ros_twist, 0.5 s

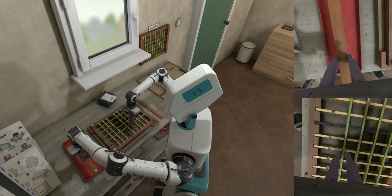R 444 -176 78, 0 0 -100, 87 -50 0, 18. L 620 208 111, 0 0 -100, -50 -87 0, 29. Base. Camera 136 623 1147, 17 -70 -69, -96 -26 2

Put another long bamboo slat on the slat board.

right_twist: {linear: {x: 0.000, y: -0.001, z: -0.032}, angular: {x: 0.00, y: 0.00, z: 0.00}}
right_gripper: {position: 0.018}
left_twist: {linear: {x: 0.000, y: 0.000, z: 0.000}, angular: {x: 0.00, y: 0.00, z: 0.00}}
left_gripper: {position: 0.000}
cmd_vel: {linear: {x: 0.000, y: 0.000}, angular: {z: 0.000}}
